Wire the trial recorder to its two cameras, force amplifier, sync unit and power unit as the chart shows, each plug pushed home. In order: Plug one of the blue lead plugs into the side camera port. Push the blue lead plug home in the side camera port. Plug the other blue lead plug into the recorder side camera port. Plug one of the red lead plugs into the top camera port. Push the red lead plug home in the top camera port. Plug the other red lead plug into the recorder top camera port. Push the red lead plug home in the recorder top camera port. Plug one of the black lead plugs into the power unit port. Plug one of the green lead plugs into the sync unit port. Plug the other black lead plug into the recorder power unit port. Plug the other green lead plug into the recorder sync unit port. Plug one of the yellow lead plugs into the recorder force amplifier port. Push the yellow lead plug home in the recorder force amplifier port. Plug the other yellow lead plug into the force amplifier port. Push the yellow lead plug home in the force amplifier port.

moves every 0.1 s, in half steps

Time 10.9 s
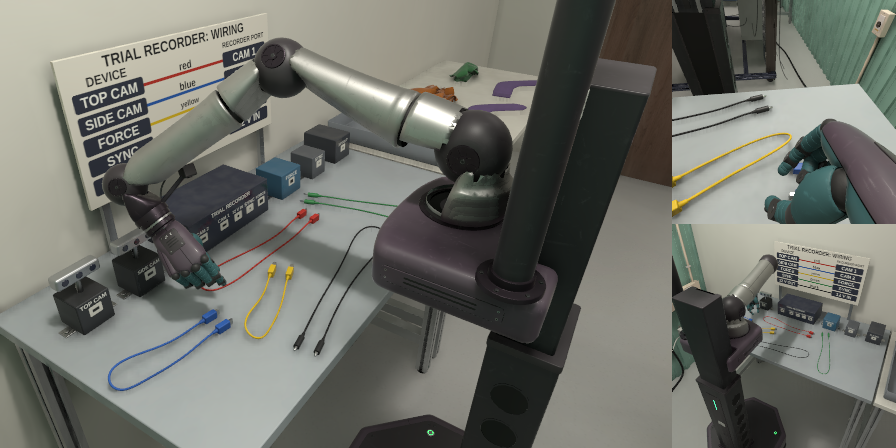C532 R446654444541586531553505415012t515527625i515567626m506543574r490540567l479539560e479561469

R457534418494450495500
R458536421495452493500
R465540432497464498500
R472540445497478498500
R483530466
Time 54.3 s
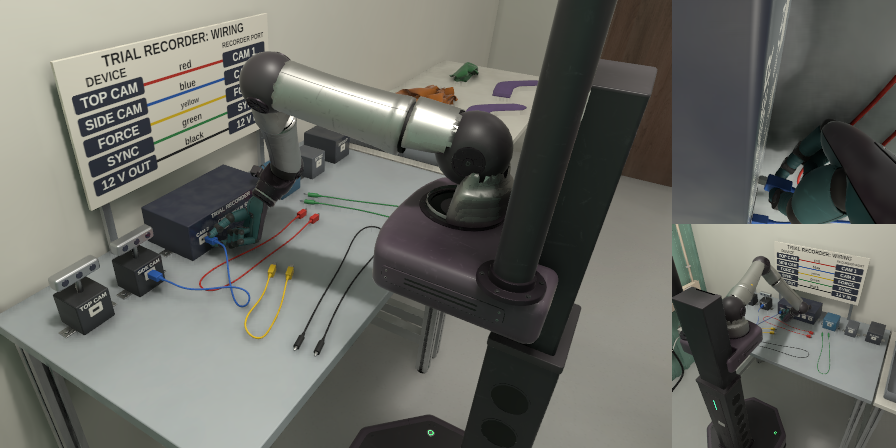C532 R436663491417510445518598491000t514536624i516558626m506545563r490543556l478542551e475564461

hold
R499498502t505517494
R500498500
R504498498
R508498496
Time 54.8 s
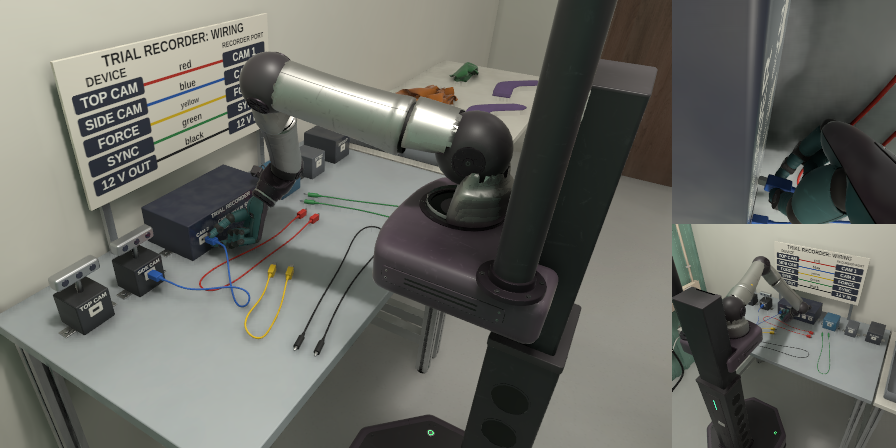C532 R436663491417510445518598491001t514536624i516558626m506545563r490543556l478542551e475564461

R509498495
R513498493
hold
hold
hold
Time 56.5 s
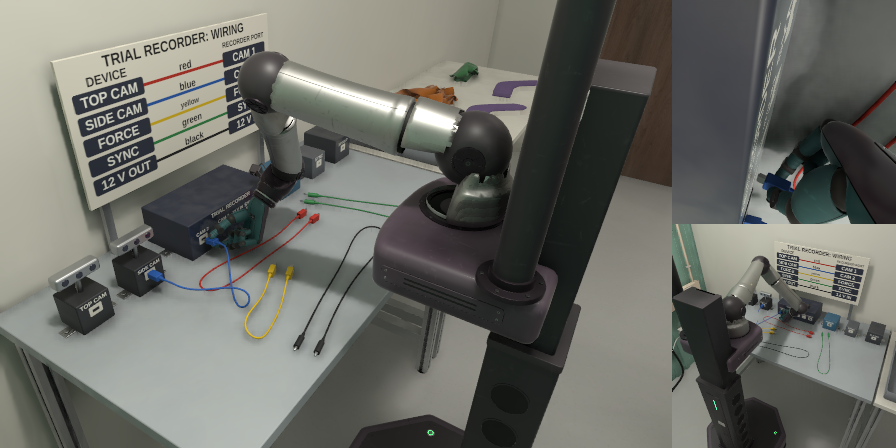C532 R437663490419510442515599497001t517536624i516558626m506545563r490543556l478542551e474563460

R496498502
R496498502t501517494
R496498505
R493500505
hold
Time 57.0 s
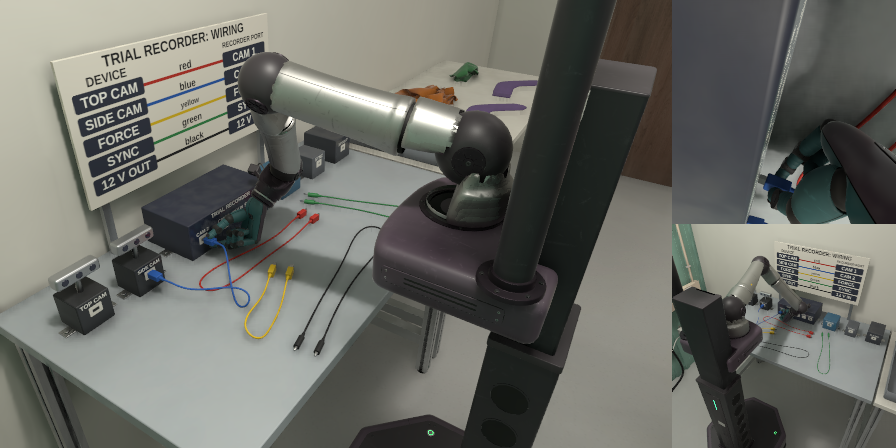C532 R436663491419510442514599498001t515536624i516558626m506545563r490543556l478542551e474564460

hold
hold
R495498503497500500500t504520492i504478490
R493498505494500498500t505527488i506471486
R491498505491500498500t505528487i505470485
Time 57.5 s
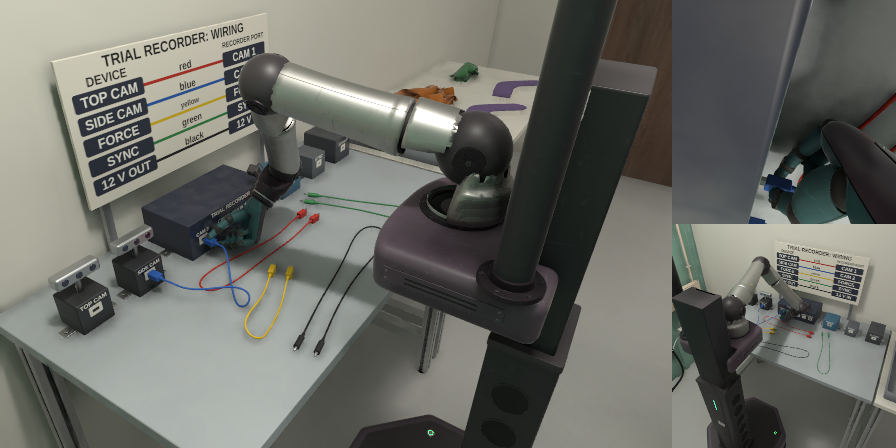C532 R435664491419510442515599497000t515536624i517558626m506545563r490543556l478542551e475564461

R488496506491500498500t506528487i505469484
R488496506492500497500
R486496505
R489496504497500498500i506470485
hold
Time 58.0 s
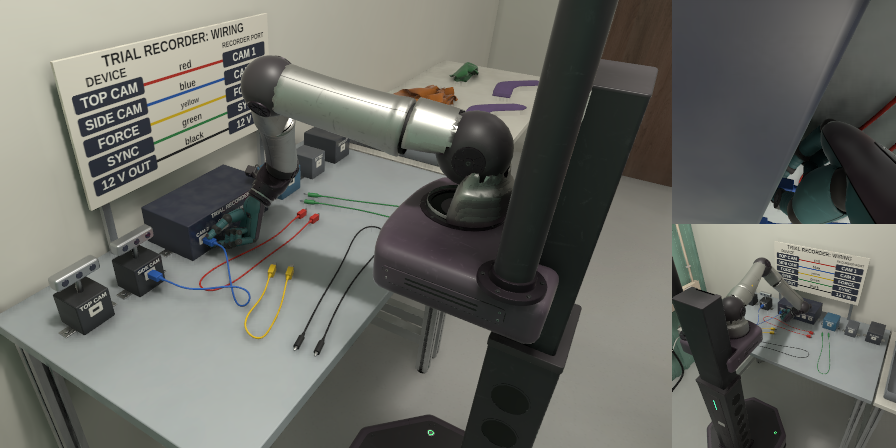C532 R434664492420510441518598492000t512537623i516558626m506545563r490543556l478542551e475566462

hold
R490494503
Rt510527488
hold
Rt510524490i505472487
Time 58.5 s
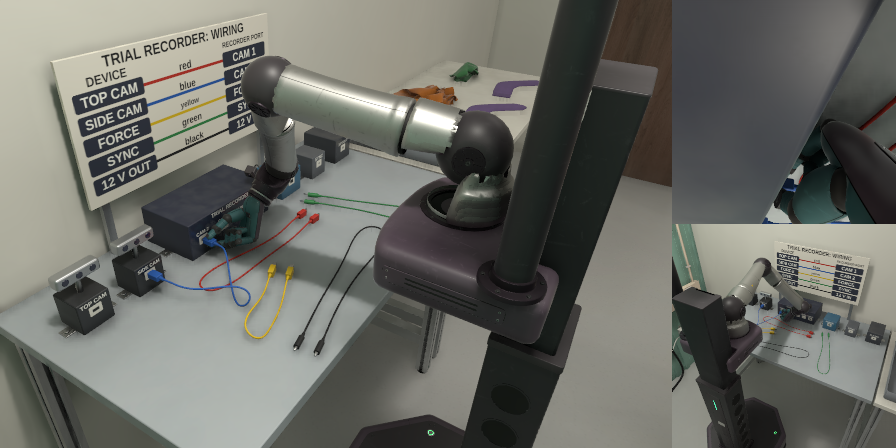C532 R434664492420510441519598491000t512538623i516559626m506545563r490543556l478542551e475566463

R494496501t510519493i504477490
R497498500t510515495i503480492
R499498502t510512496i502482493
R502498501t509511497i501484494
Rt508511497i502487496
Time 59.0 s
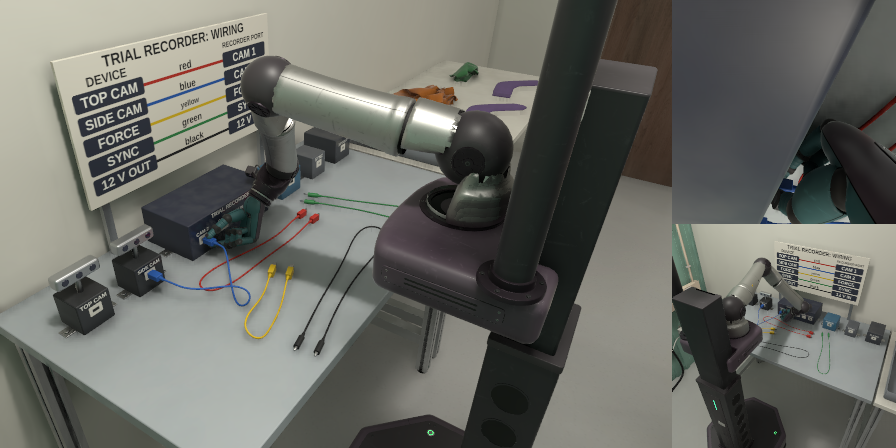C532 R435664492420510441518598492001t514536624i516558626m506545563r490543556l478542551e475566463

R503500500t506508498i502490497
Rt501503499i500497499
Rt499500500i500501500
Rt499498500i499504500
Rt500497500
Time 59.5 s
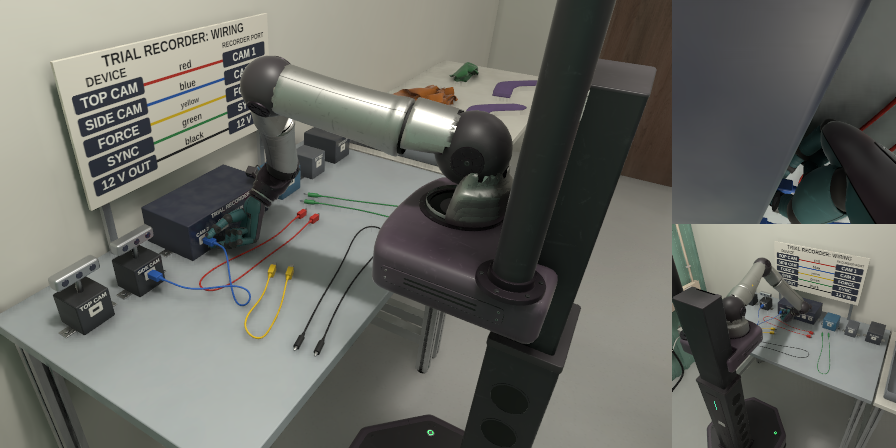C532 R435664492420509441518598492004t513534624i515561626m506545563r490543556l478542551e475566463

hold
Rm500500501
Rt501500500m500501503r500499502l500500503
R506496502t502500500m500499507r500498506l500499503
R517488514508500496500m500499504r500498504l501498506
R531478522517500491500m500499507r500497504
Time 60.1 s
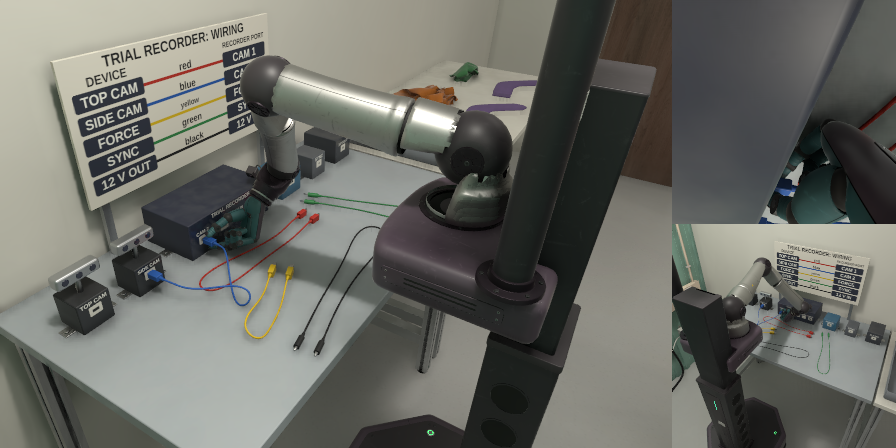C532 R435664492420510441518598492006t514532624i515563626m506544568r490541560l478541554e475565463

R545460517528500484500r500499505l500500503
R552448505530500481500m500500505l500500502e490438431
R541456496525500484500l500500502e491450437
R527472495l501499502
Rr500500501
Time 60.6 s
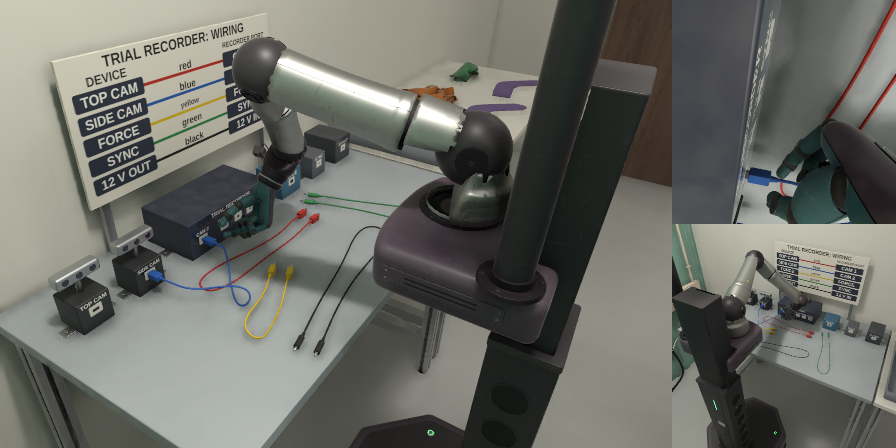C532 R443657494422528444528596508006t515532624i515563626m507544574r490540565l479540559e474556453

hold
hold
hold
R508488493512498497500t500495500i500504499
R511478489526496493500
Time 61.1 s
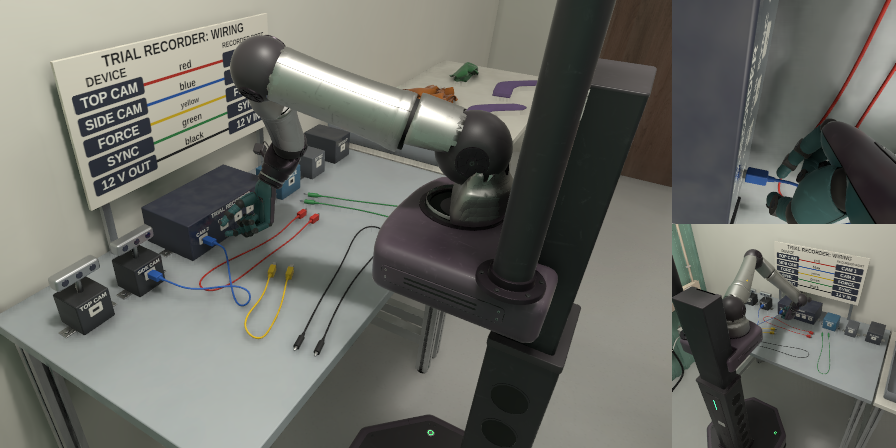C532 R444657494422529445529595510007t515531624i515563626m507544574r490540566l479539560e474555452

R512474484537494488500t500496500
R511476483544492486500
R508482486547494486500
R505484487548494484500
R503488487548496484500
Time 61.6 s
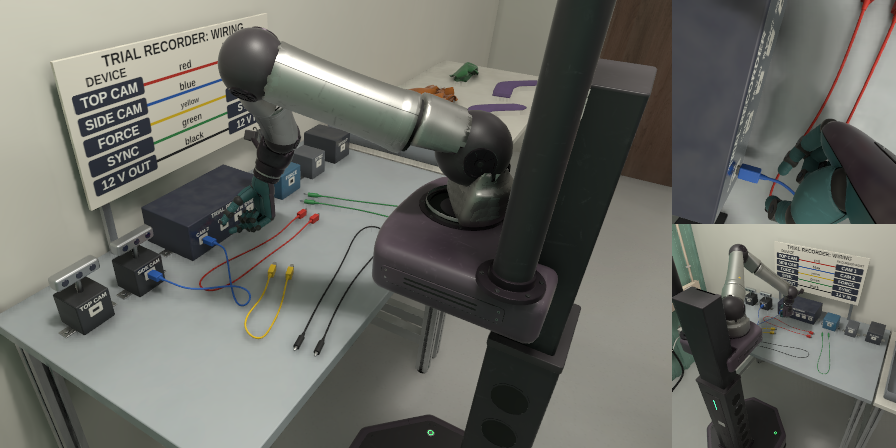C532 R446654491428552454536584540013t515527624i515566625m507544574r490540566l479539560e473549434

R503490487548496484500
R501492486548498484500e510510381
R500494487548498484500
R498496486551500484500
R497500488551500484500
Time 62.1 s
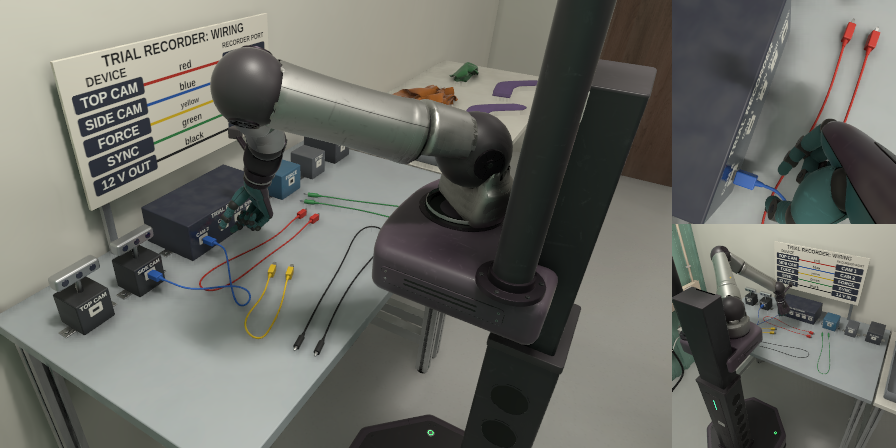C532 R446654489436572473544563565013t515527624i515566625m507544574r490540566l479539560e475550412

R494504485550500485500
R493506487548502484500
R487516487541502486500
R480520490534502489500
R482518494522500494500
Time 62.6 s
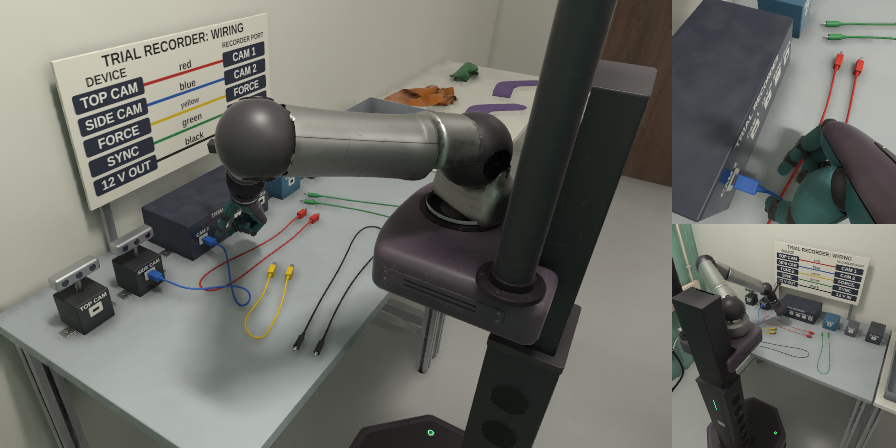C532 R443656487444583496549537579013t515527624i515566625m507544574r490540566l479539560e479560392

R490512497
hold
hold
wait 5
R503500500
R497510500
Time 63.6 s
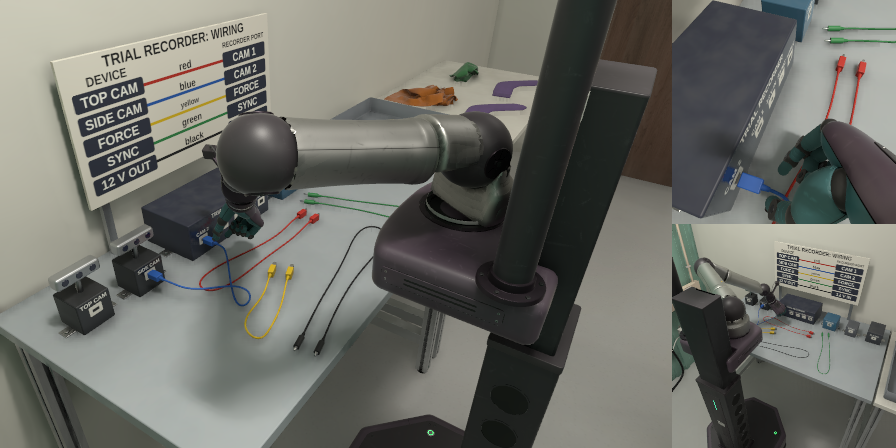C532 R442658487444583499549534580013t515527624i515566625m507544574r490540566l479539560e480563390

R490522497
R484532498
R481534495
R487526497
hold
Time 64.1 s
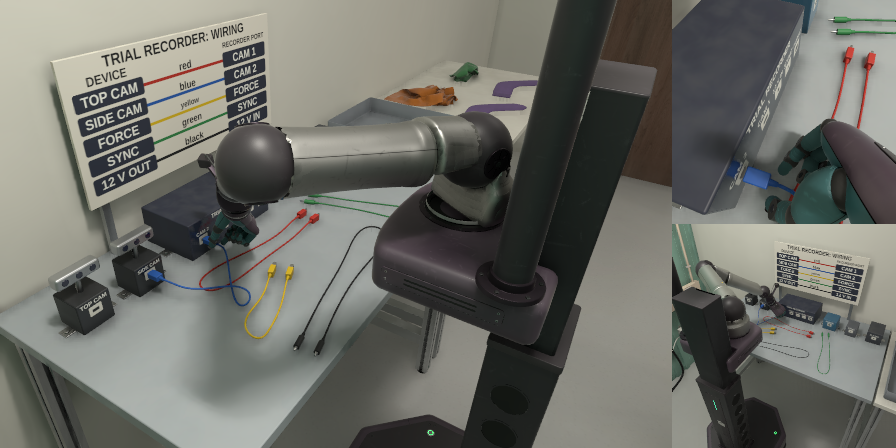C532 R439663487444583499549534580013t515527624i515566625m507544574r490540566l479539560e478567390

hold
Rt500505500i500497500
hold
Rt500505500
Rt500504500i500497500
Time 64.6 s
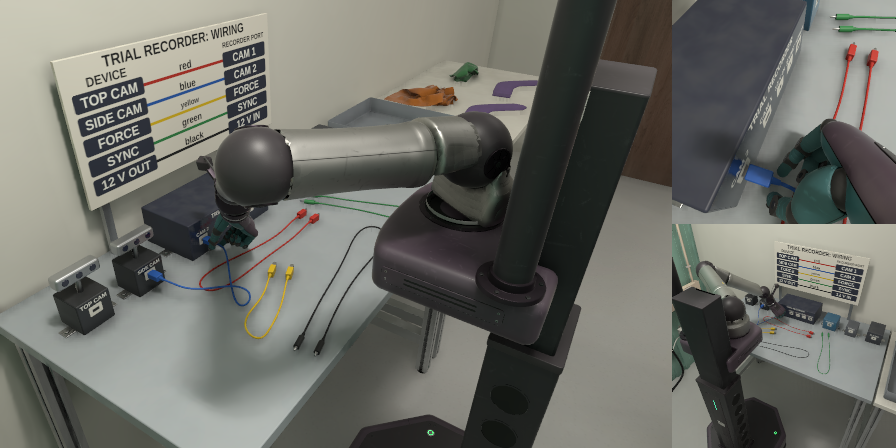C532 R439664487444583499549534580007t515532624i515564625m507544574r490540566l479539560e478568391

Rt500504500i500497500
Rt500504500i500497500
Rt500504500i500496500
Rt500504500
Rt500504500i500496500
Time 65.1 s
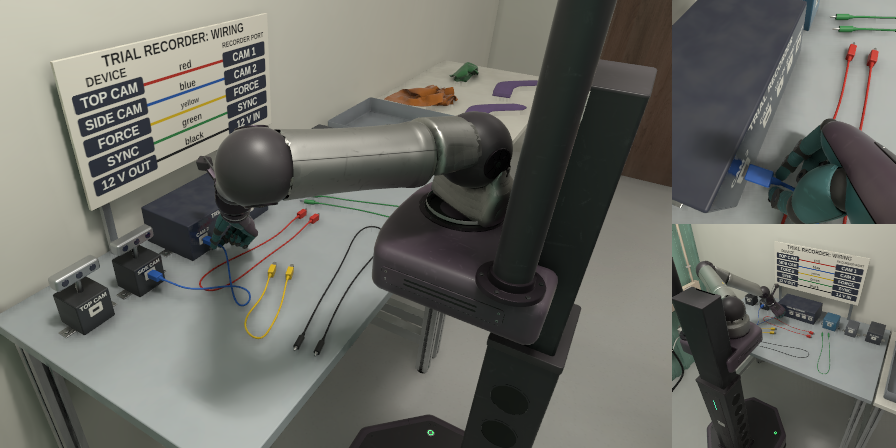C532 R439664487444583499549534580000t515537624i516559625m507544574r490540566l479539560e478568391

Rt500504500i500496500
Rt500504500i500496500
Rt500501500i500499500
Rt501510497i502490497m500500499r500501499l500500499
R502498501t502518493i503483493m500500497r500500497l500500497
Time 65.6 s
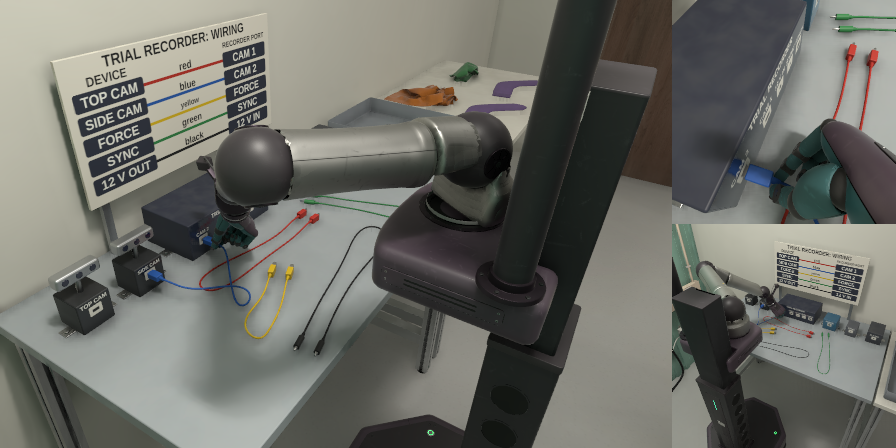C532 R439664487444583499549534580000t515540625i516556626m507544573r490540565l479539559e478568391

Rt503523491i504478491
R499494504t503522491i504479491m500500497r500500497
R495492506t503522491i504479491m500500497r500500497l501501498
R492490507m500500497l501501498
R489492507t503523489i504476489m500500497r500500497l501501498
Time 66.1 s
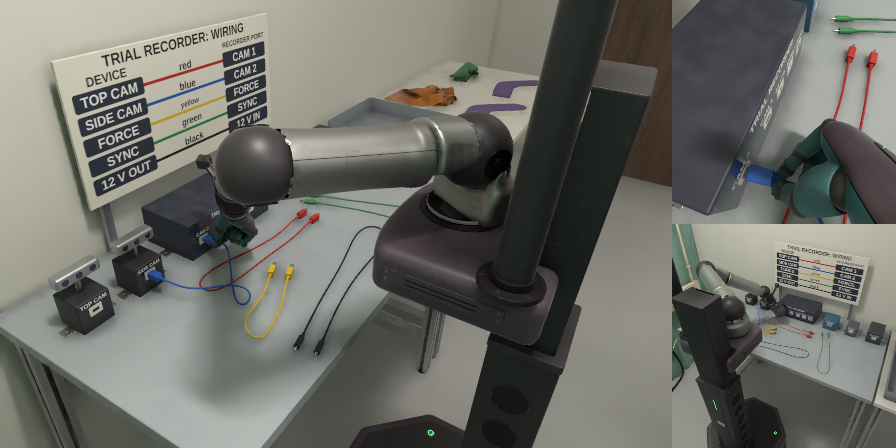C532 R439663487444583499549534580000t514544624i516556625m507544569r490540561l479540555e478568391

R487494507t504525488i505473487m500500497r500500497l500500498
R484496508t504525487i505473486m500500497l500500498
R483496509502500501500t505523488m500500497r500501497l500500498
R481496508m500500497l500501498
R487498507i504478488
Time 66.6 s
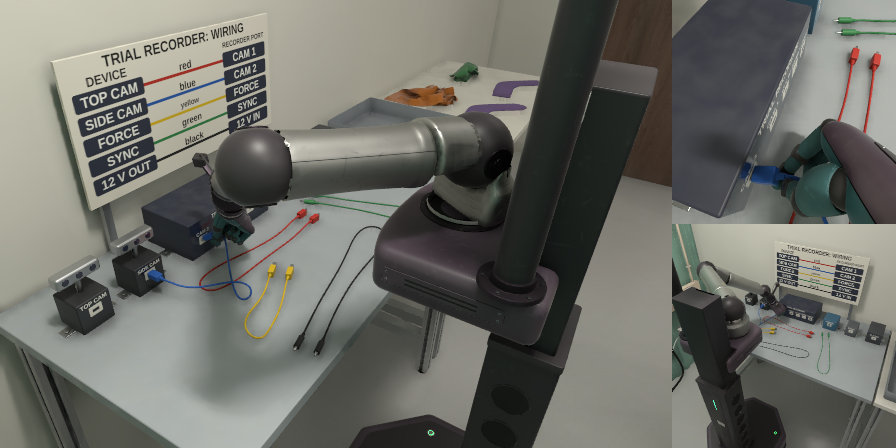C532 R437663488445583499550534580000t509552620i518547622m507544564r490541557l479541552e478568391

R488498506t509517492i503482490m500501498r499501499l500501499
Rr499501499l500501499
Rr499501499
Rr500502499
Rt509514493i502486493
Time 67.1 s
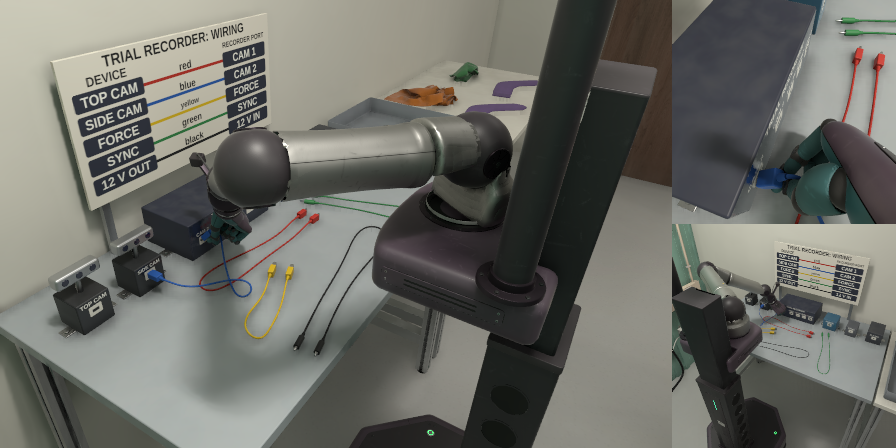C532 R435663488444583499550534580000t509554619i519544621m507546562r490542556l478542551e478569392

hold
hold
Ri503486492
Rt509515493
Ri503486491
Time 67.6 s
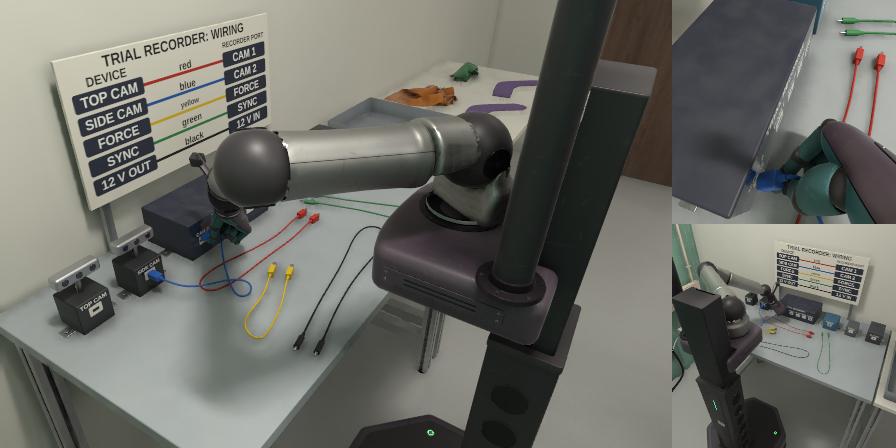C532 R435663488444583499549534580000t508554619i518543621m507545562r490543556l478542551e477569392

Ri503486492
hold
hold
hold
hold
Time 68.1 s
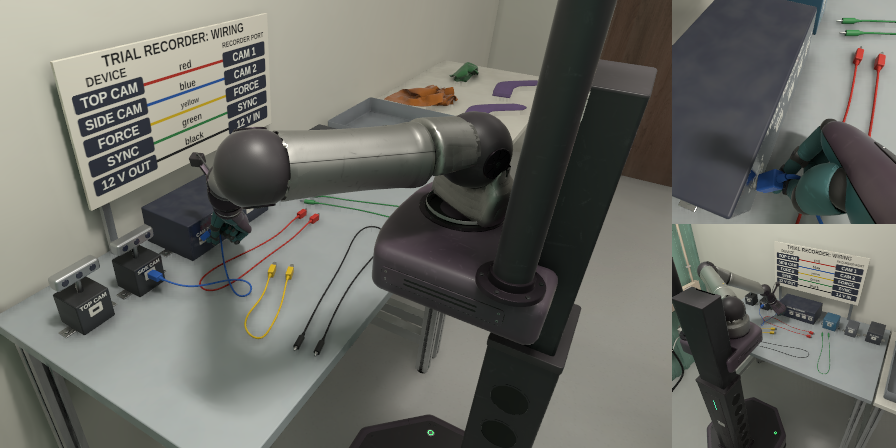C532 R435663489444583499549534580000t508554619i518543621m507546562r490543556l478542551e477569392

Rt509512494i502489494
R504498501t508505498i501496498l500500499
Rt507499501i499502501
R506500499i499502501
Rt507495503i499505502l500500501
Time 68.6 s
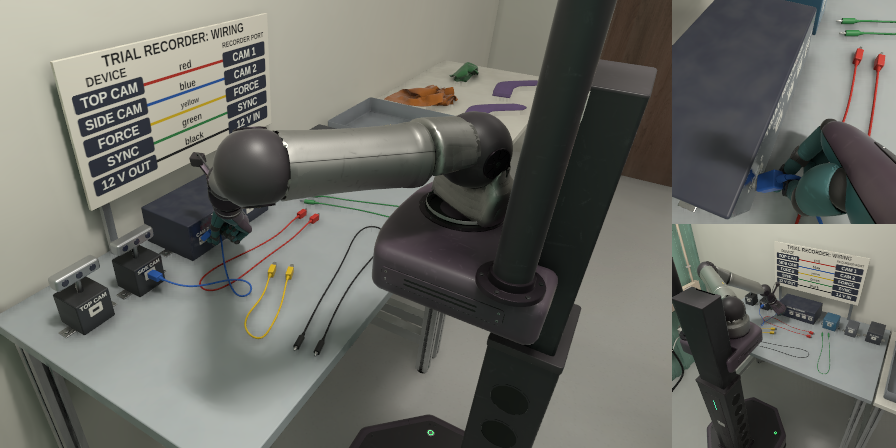C532 R435663488444583499549534580000t508553620i518545622m507545562r490543556l478542550e478569392

R506500499t507495503i499505502m500499501r500500501
Rt507492503i499508502m500498503r500498502l501498502
Rt506486504i498512503m500499504r500499503l501499504
Rt505481504i497516503m500499510r500498508l501498508
Rm500500507
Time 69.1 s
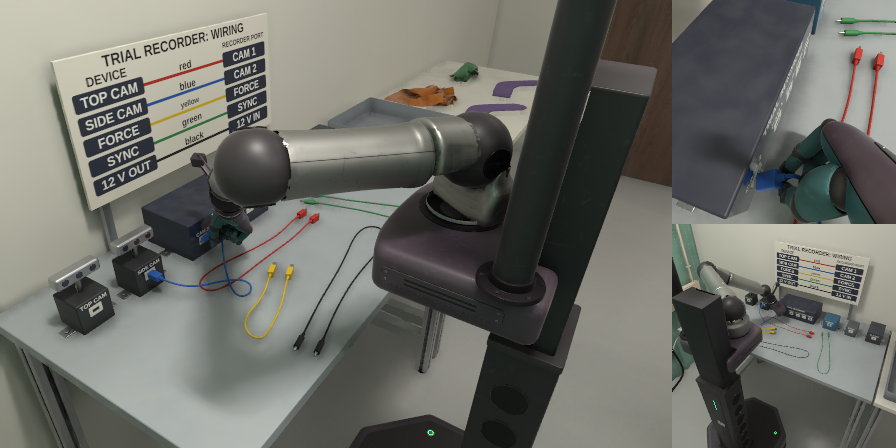C532 R436663488444583499549534580000t510540623i517555624m507543569r490541562l479540556e478569392

Rt506486503m500500505
Rt503495501m499500505r500499503
Rm499500504r500500502
R504496501t502499500m500500502r500500501
R509482502t501500500
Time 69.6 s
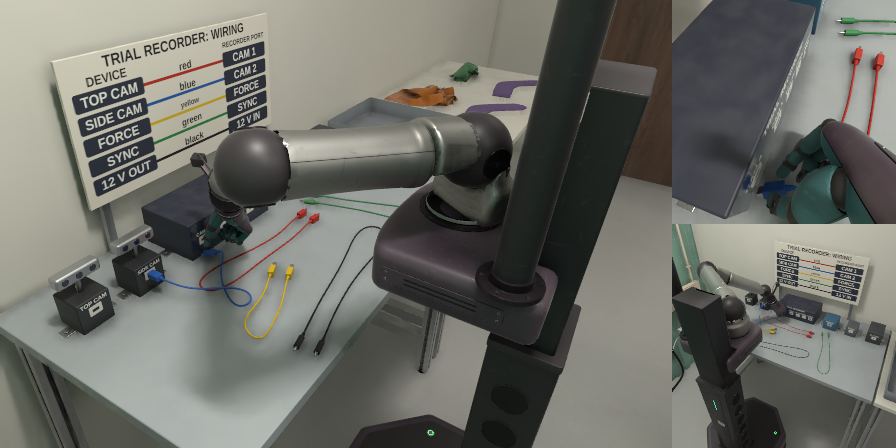C532 R436663488444583499549534580006t515531624i515562625m506544575r490540566l479540559e478569392

R519466502
R534454496
R547452489
R541466486
R526480490e512486481
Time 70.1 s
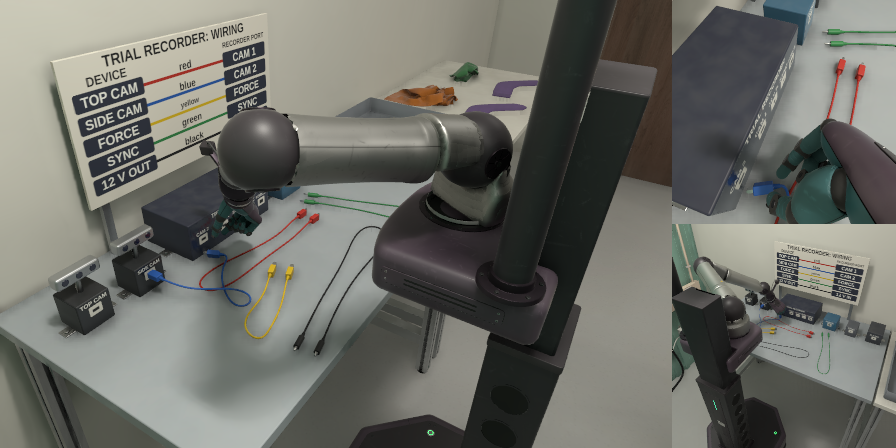C532 R442655487444583499549534580006t515531625i515562625m507544575r490541566l479540559e480562389

hold
hold
hold
hold
Re498484509
Re497458523
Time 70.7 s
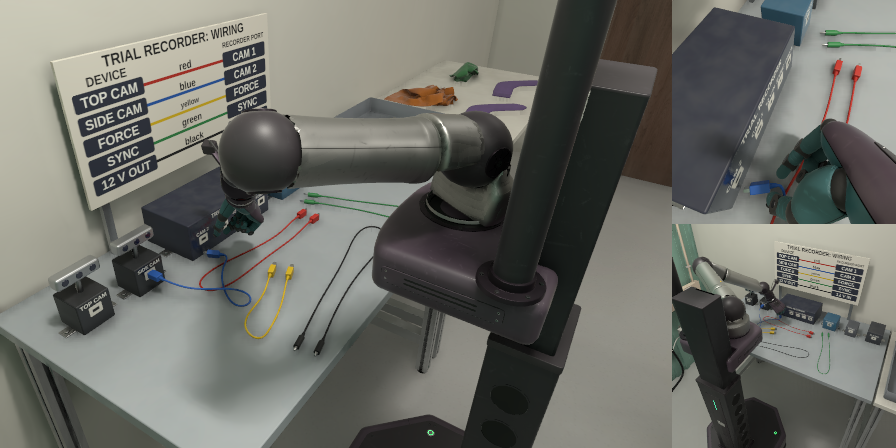C532 R442655487444583499549534580006t515531625i515562625m507544575r490541566l479540559e481561388

Re496432540
Re497424553
Re498424557
Re500430558
R499504502504494501500t500497500i500503500e500440558
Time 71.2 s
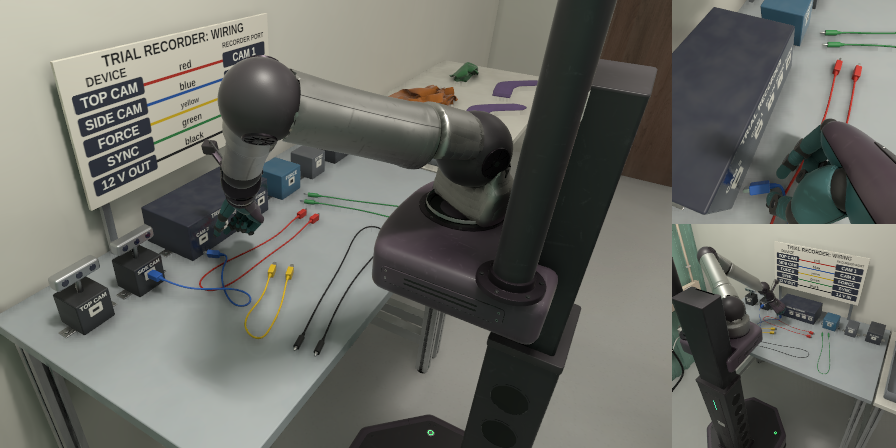C532 R443655487444583499549534580006t515531625i515562625m507544575r490541566l479540559e480548398

R492518504514484501500e495446578
R489532507523474500500t500498500e495432633
R487536507529468502500e496434670
R485534506532466502500e497454670
R482530504533462503500
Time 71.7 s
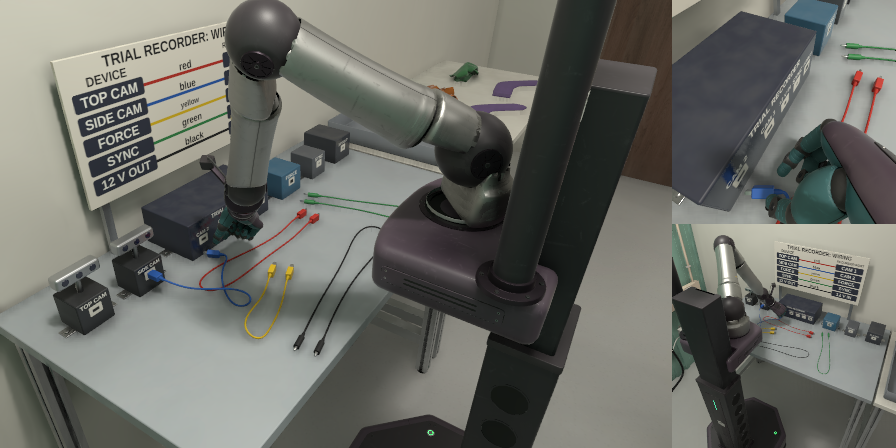C532 R441660488445583501539524589010t515529625i515565625m507544575r490540566l479540559e479536422

R479530501533460506500
R483532502533460506500
R487536500532462505500
R492538501
R496538499512484501500
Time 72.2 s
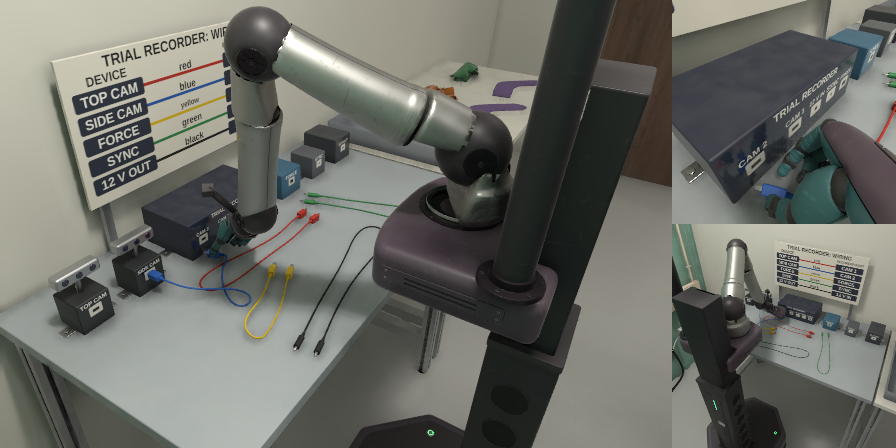C532 R437667489442581505512502599010t515529625i515565625m507544575r490540566l479540559e475543433

R499528502
R503516502502498501500
hold
Rt500506500i500496500
hold
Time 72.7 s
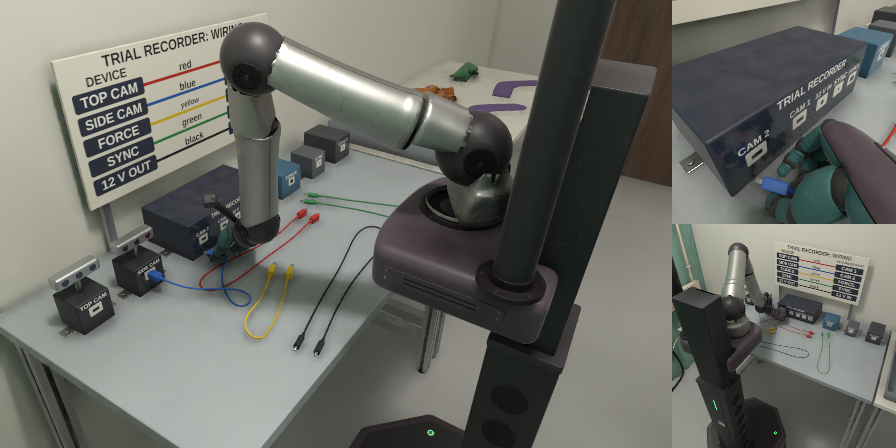C532 R437671489441581505509500600009t515530625i515564625m507544575r490540566l479540559e474547434

Rt500506500i500496500
Rt500505500i500495500
Rt500505500
Rt500504499i500496499
Rt501510496i502490496m500500497r500500498l500500499
